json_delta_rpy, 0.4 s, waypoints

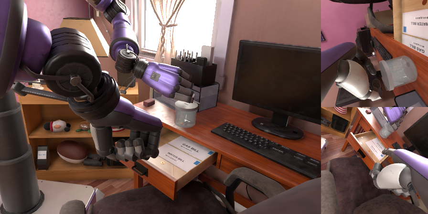R 658 -401 228, 5 -10 -99, 34 94 -8, 0, tips 57 136 165, 47 251 169, 9 70 112, -17 66 103, -39 66 96. L 827 186 234, 70 53 -47, -61 79 -3, 6, tips 29 -58 196, 31 -106 198, 11 -76 130, -18 -70 116, -38 -69 104. Camera 792 -865 622, -8 92 -39, 99 11 4

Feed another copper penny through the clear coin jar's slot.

{"right": {"position": {"x": -0.2, "y": 0.2, "z": -0.1}, "thumb": {"thumb_x": 0.1, "thumb_y": -0.1, "thumb_z": 0.1}, "index": {"index_x": 0.4, "index_y": -0.5, "index_z": 0.0}, "middle": {"middle_x": 0.0, "middle_y": 0.0, "middle_z": -0.1}, "ring": {"ring_x": -0.1, "ring_y": 0.0, "ring_z": -0.3}, "little": {"little_x": 0.3, "little_y": 0.1, "little_z": 0.0}}, "left": {"position": {"x": -37.7, "y": -54.6, "z": -8.4}, "rotation": {"roll": -11.6, "pitch": 10.5, "yaw": 3.0}, "grip": 0.03, "thumb": {"thumb_x": 0.2, "thumb_y": 0.2, "thumb_z": 0.0}, "index": {"index_x": 0.3, "index_y": 0.7, "index_z": -0.1}, "middle": {"middle_x": 0.4, "middle_y": -0.4, "middle_z": 0.5}, "ring": {"ring_x": 0.1, "ring_y": -0.3, "ring_z": -0.6}, "little": {"little_x": 0.4, "little_y": -0.1, "little_z": -0.8}}}
